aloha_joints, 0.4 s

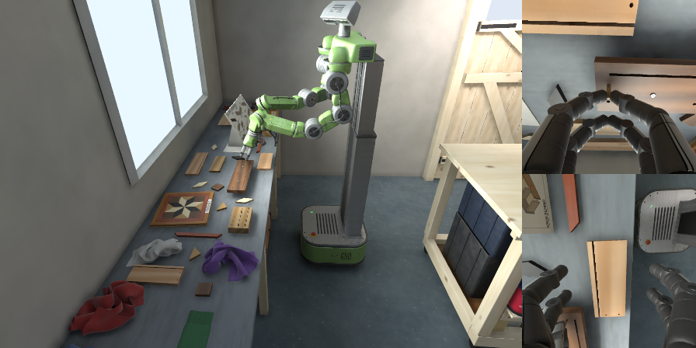R joints -34 -8 81 28 46 -127 -100, 456 62 923, -1 3 -100, -100 2 1, 104, tips 19 -60 147, 18 60 147, -18 60 147, -18 -60 147. L joints -1 -16 61 63 33 -104 -57, 574 189 897, 37 -1 -93, 1 100 0, 1, tips 18 8 147, 18 -10 147, -18 -7 146, -18 5 146. Torso joints 742. Base. Camera 284 1769 1729, 11 -85 -51, -99 -10 -5
[-0.016, -0.282, 1.067, 1.092, 0.569, -1.807, -1.003, 0.01, 0.018, 0.008, 0.147, 0.018, -0.010, 0.147, -0.018, -0.007, 0.146, -0.018, 0.005, 0.146, -0.590, -0.139, 1.419, 0.497, 0.810, -2.210, -1.742, 0.82, 0.019, -0.060, 0.147, 0.018, 0.060, 0.147, -0.018, 0.060, 0.147, -0.018, -0.060, 0.147, 0.742, 0.000, 0.000, 0.000]

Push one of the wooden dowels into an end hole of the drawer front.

[-0.017, -0.282, 1.069, 1.091, 0.570, -1.810, -1.000, 0.02, 0.018, 0.009, 0.147, 0.018, -0.011, 0.147, -0.018, -0.008, 0.146, -0.018, 0.006, 0.146, -0.590, -0.139, 1.419, 0.497, 0.810, -2.211, -1.741, 0.83, 0.019, -0.060, 0.146, 0.018, 0.060, 0.147, -0.018, 0.060, 0.147, -0.018, -0.060, 0.147, 0.742, 0.000, 0.000, 0.000]
